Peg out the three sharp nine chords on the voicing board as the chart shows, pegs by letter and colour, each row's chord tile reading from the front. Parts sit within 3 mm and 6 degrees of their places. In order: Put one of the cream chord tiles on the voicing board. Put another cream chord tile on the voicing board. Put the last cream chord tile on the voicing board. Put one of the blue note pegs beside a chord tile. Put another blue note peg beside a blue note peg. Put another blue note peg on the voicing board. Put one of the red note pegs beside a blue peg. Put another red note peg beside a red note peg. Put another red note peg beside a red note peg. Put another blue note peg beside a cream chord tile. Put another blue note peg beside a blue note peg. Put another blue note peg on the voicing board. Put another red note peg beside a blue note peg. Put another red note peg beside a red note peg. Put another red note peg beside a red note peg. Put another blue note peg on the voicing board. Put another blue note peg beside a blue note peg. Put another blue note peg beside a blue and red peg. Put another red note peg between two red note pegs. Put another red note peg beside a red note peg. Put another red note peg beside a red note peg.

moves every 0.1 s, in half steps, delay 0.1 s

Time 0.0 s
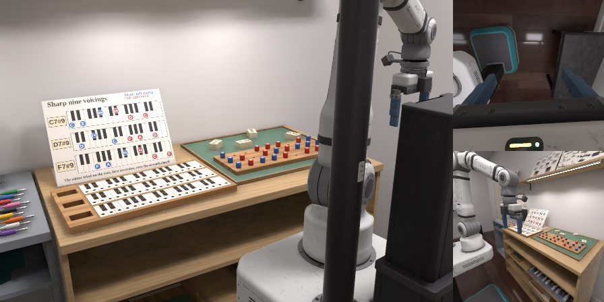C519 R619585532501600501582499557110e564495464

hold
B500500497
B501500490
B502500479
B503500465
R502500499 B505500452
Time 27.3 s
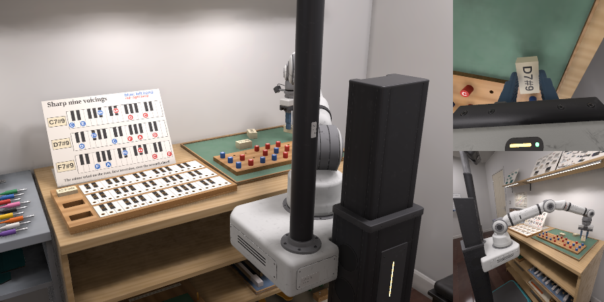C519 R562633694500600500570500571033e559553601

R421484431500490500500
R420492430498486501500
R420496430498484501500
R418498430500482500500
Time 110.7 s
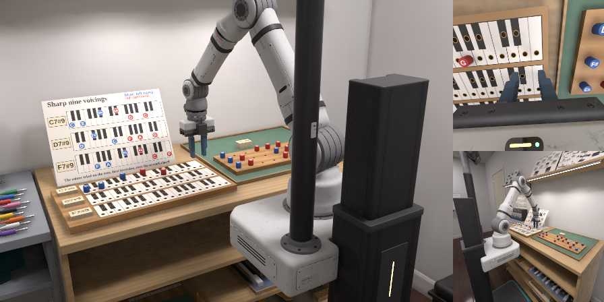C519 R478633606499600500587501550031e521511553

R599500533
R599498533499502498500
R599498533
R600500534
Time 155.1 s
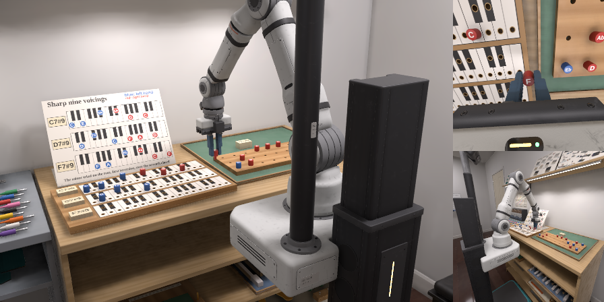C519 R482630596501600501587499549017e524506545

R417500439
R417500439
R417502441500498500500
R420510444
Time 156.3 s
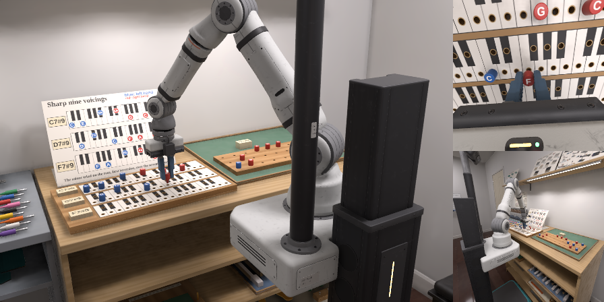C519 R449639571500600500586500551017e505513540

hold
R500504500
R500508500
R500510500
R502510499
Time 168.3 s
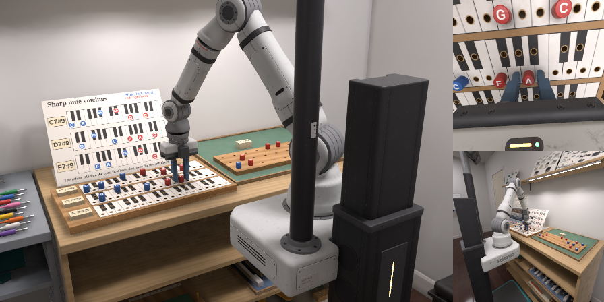C519 R459643578500600500586500551027e508513544

R508466504500500500504
R523460513
R547464527
R571476542500502500500
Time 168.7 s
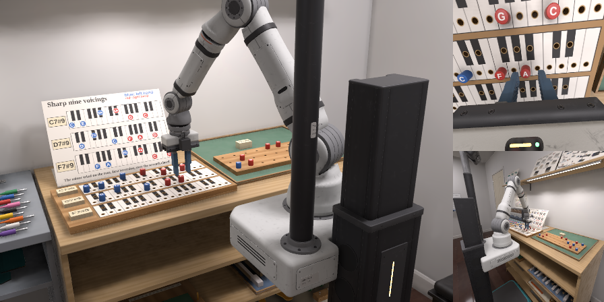C519 R461636579500600500586500551031e513510542

R586488550
R589496553500502500500
R592498554
R592500554499502498500
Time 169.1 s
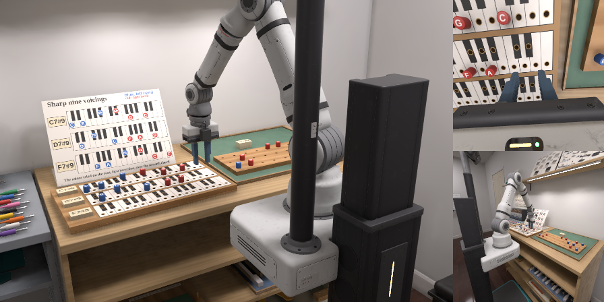C519 R481633591499600500587501550031e526506545

R592500554
R590500555502502499500
R590502555502504499500
R589504553
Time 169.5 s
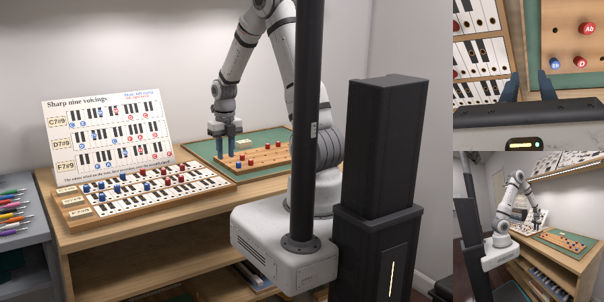C519 R498633601499600500587501549031e532505549

R578508546
R563512538
R540516527
R519520513
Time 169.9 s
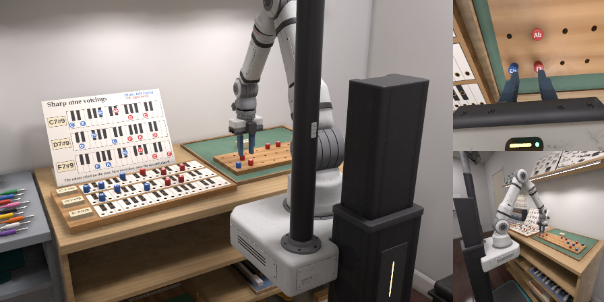C519 R516635612500600500588500548031e539507556

R508514504
R503506501
hold
hold
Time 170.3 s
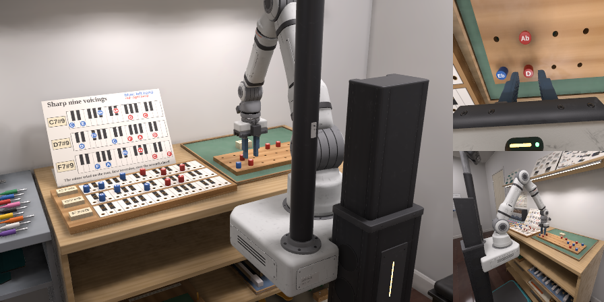C519 R518637613500600500588500548031e539508557

hold
R499508498
R499518498
R499524498
R500524500
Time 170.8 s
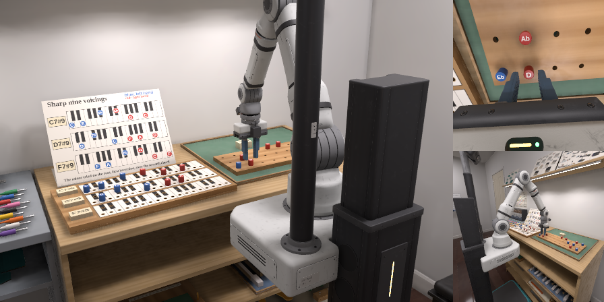C519 R518639613500600500588500548031e538509558

R500520500
R500514500
R500506500
hold
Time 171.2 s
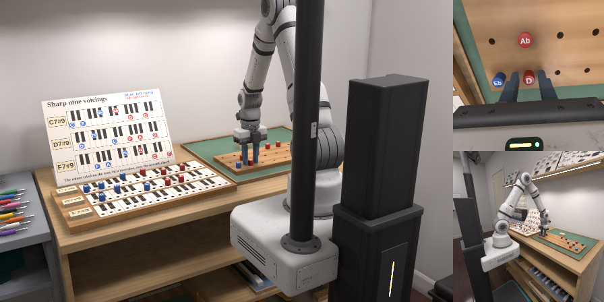C519 R518644613500600500588500548031e537511561

hold
R500500500500502500469
hold
hold
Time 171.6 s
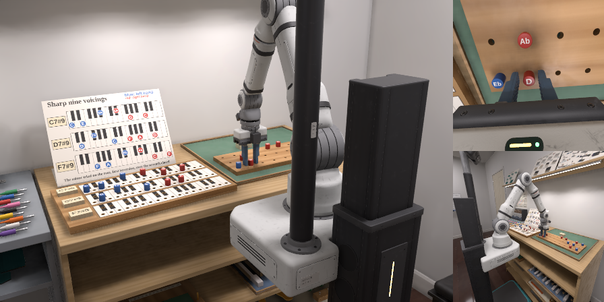C519 R518644613500600500588500547027e537511561

hold
hold
hold
R500496500
R500488500
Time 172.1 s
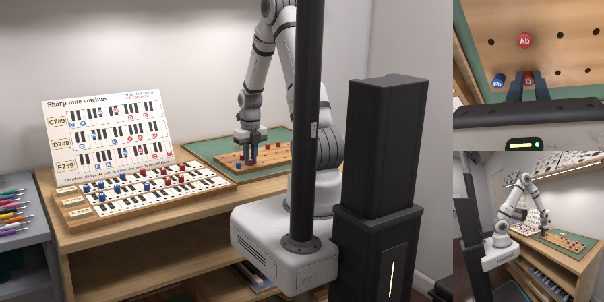C519 R518644613500600500588500547017e537511562

R500476500
R500466500
R492458494
R479454486
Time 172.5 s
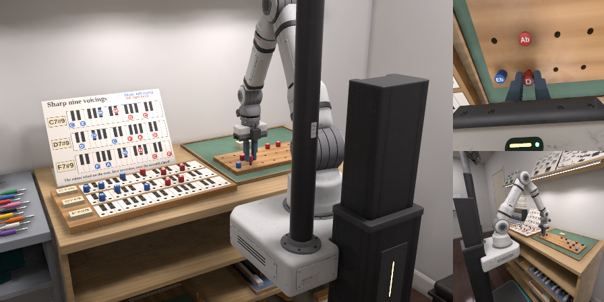C519 R518638613500600500588500547017e538508556

R458460474500498500500
R434470461
R419482453498498501500
R414492448498496501500
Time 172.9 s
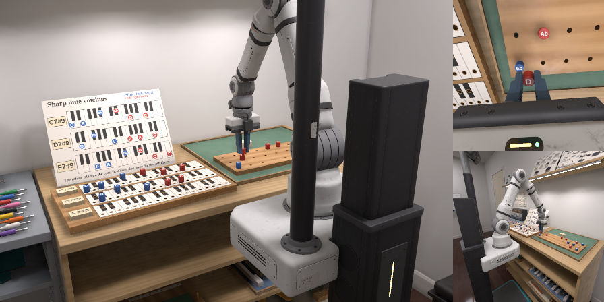C519 R506630606500600501588499548017e535505549

R414498448
R414502448500498500500
R416508450500498500500
R421514452499496503500
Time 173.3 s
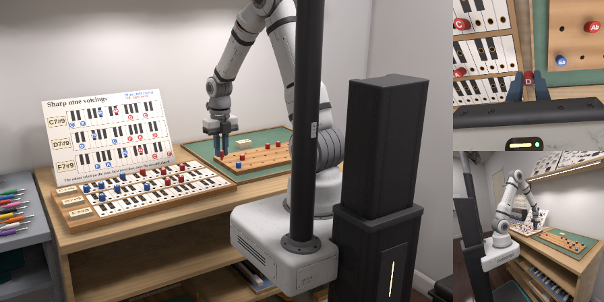C519 R490630596501600500587499549017e529505545

R434524461
R453534471
R473534483500500500500
R489526493
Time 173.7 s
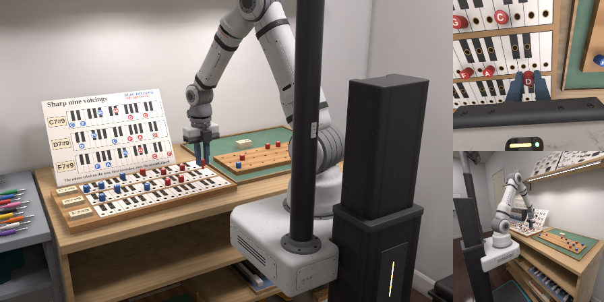C519 R476635587500600500586500551017e521507545

R499516498
R500506500
hold
hold
